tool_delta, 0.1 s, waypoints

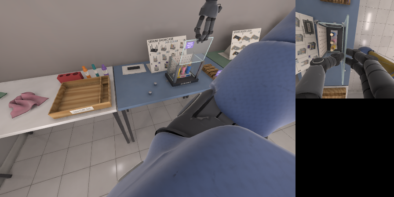R 338 227 713, 2 100 -7, 29 -8 -95, 0, tips 0 -11 176, 15 9 177, -15 9 178. Base. Head -47 48. Camera 594, 0 75 66, 100 0 0

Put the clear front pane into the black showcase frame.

R500499507500500500501t500520490i500484492m500483492 B500500500 E501500
